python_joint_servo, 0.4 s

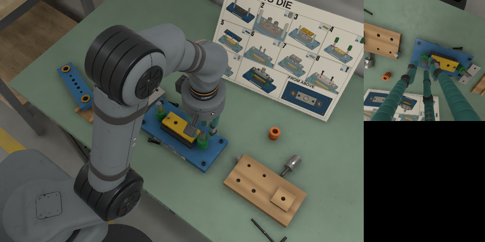R joints 39 -35 16 125 -12 46 -75, 470 -117 124, 0 0 -100, -86 51 0, 35. Torso joints 783. Camera 111 -365 970, 36 32 -88, 61 -79 -4
arm.servo_j([0.672, -0.607, 0.278, 2.179, -0.213, 0.796, -1.308])
arm.gripper.move(0.035)
torso.move(0.783)

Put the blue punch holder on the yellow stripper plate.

arm.servo_j([0.646, -0.612, 0.205, 2.146, -0.248, 0.921, -1.318])
arm.gripper.move(0.075)
